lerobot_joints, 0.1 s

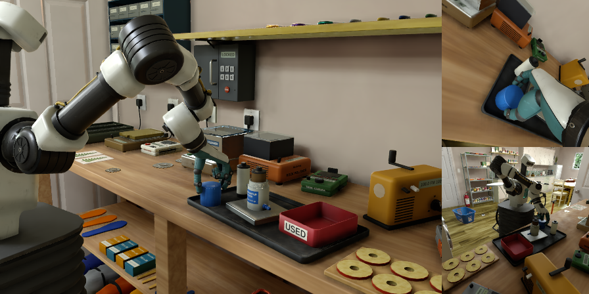R joints -3 131 119 -99 40 -108, 446 -330 954, 0 0 -100, 94 -34 0, 61, tips 15 9 125, 24 85 125, 6 85 126, -10 40 66, -21 39 60. Torso joints 229. Base. Camera -410 -965 1307, 80 56 -22, 58 -82 1
{"j1.pos": -3.4, "j2.pos": 131.3, "j3.pos": 119.1, "j4.pos": -99.0, "j5.pos": 40.2, "j6.pos": -108.1, "grip.pos": 64, "thumb_x.pos": 15.3, "thumb_y.pos": 8.7, "thumb_z.pos": 124.5, "index_x.pos": 24.0, "index_y.pos": 84.6, "index_z.pos": 125.5, "middle_x.pos": 6.3, "middle_y.pos": 84.8, "middle_z.pos": 125.5, "ring_x.pos": -9.6, "ring_y.pos": 40.3, "ring_z.pos": 66.0, "little_x.pos": -21.0, "little_y.pos": 39.3, "little_z.pos": 59.5, "t1.pos": 229.3, "forward.pos": 0.0, "left.pos": 0.0, "turn_left.pos": 0.0}

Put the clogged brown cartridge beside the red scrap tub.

{"j1.pos": -2.5, "j2.pos": 131.5, "j3.pos": 119.0, "j4.pos": -97.6, "j5.pos": 40.9, "j6.pos": -108.9, "grip.pos": 71, "thumb_x.pos": 15.3, "thumb_y.pos": 2.7, "thumb_z.pos": 124.5, "index_x.pos": 24.0, "index_y.pos": 90.6, "index_z.pos": 125.5, "middle_x.pos": 6.3, "middle_y.pos": 90.8, "middle_z.pos": 125.5, "ring_x.pos": -9.6, "ring_y.pos": 40.2, "ring_z.pos": 66.0, "little_x.pos": -20.8, "little_y.pos": 39.4, "little_z.pos": 59.6, "t1.pos": 229.3, "forward.pos": 0.1, "left.pos": 0.1, "turn_left.pos": 0.0}
